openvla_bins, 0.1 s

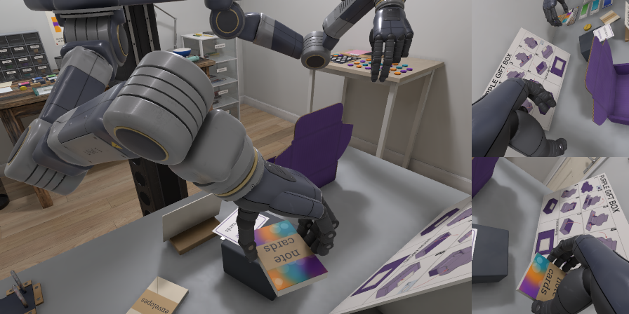R 56 108 383, 7 86 50, 93 -24 29, 60, tips 15 8 124, 21 83 125, 4 83 125, -13 83 122, -28 80 110. L 326 -196 695, 4 89 45, 24 -44 86, 50, tips 15 -14 125, 23 -79 126, 6 -79 125, -10 -40 66, -22 -39 60. Base. Camera 473, -5 -87 -50

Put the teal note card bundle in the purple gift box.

124 120 145 129 126 126 121 128 128 128 128 128 128 128 128 128 128 128 128 128 128 128 128 128 128 128 128 128 132 128 128 128 128 128 128 128 128 128 128 128 128 128 128 128 128 128 128
